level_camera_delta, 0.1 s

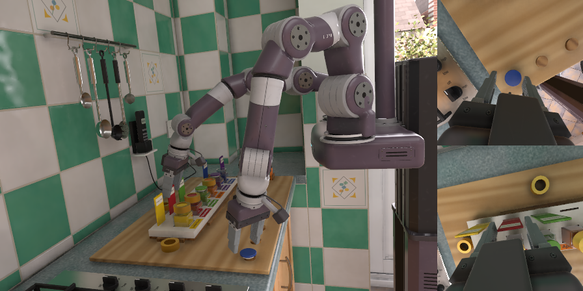R -191 320 1050, -31 95 10, 29 -1 96, 62. L 26 381 755, -17 95 26, 84 0 54, 57. Base. Camera 443, -2 18 98, 100 10 0

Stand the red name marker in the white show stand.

R500500500500500500500 L500500500 B500500500
